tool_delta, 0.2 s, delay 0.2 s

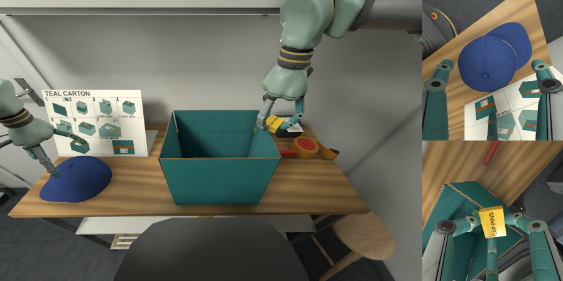R 166 259 329, 0 100 -1, 14 -1 -99, 42, tips 0 -29 146, 27 15 146, -24 12 145. L -528 411 335, 0 100 0, -100 0 0, 142, tips 0 82 147, 71 -41 147, -71 -41 147. Base. Head 0 45. Camera 1367, 0 71 71, 100 0 0

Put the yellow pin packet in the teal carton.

R382474545501499461485t500507498i491491496m503498499 L500500500t500500500i500500500m500500500 B500500500 E499500
